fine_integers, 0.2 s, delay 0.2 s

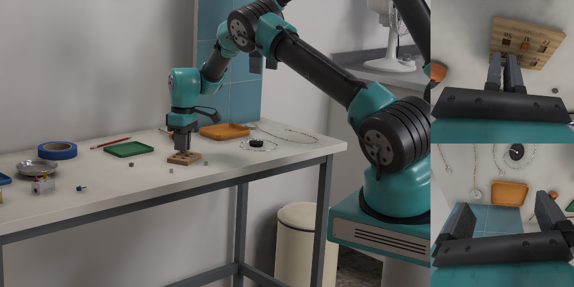R 636 -337 242, 0 0 -100, 0 100 0, 94. L 734 -44 35, -1 0 -100, -15 99 0, 9. Camera -407 1624 622, 50 -82 -27, -85 -53 4
63568,-33676,24151,-3,31413,6,9400,73449,-4397,3476,2337,-31259,-15,886

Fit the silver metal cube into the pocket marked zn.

63565,-33677,24153,-3,31413,6,9400,73439,-4401,3048,2339,-31265,-12,0
